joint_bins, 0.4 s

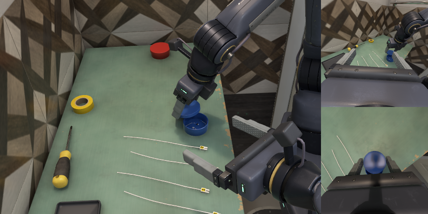R joints -58 22 -28 109 148 -57 80, 419 -90 909, 30 -20 -93, -54 -84 0, 69. L joints 3 -26 -12 137 70 48 66, 353 165 1052, 70 -69 -18, -70 -71 -2, 110. Torso joints 380. Camera 375 583 1493, 12 -75 -66, -99 -9 -8

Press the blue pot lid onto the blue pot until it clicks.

124 129 131 131 129 127 135 139 128 128 128 128 128 128 128 255 128
